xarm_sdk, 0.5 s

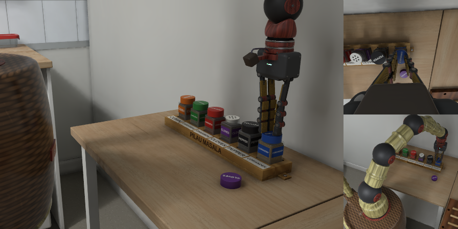R 703 38 116, 1 0 -100, 37 -93 0, 22. Base. Camera 325 -761 416, 16 94 -31, 99 -16 1
arm.set_servo_cartesian([702.9, 38.1, 115.8, 179.7, -0.4, 21.5])
arm.set_gripper_position(139)
base.move(0.0, 0.0, 0.0)

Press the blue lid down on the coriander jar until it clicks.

arm.set_servo_cartesian([702.3, 37.3, 127.1, 179.7, -0.1, 21.5])
base.move(0.1, 0.0, 0.0)
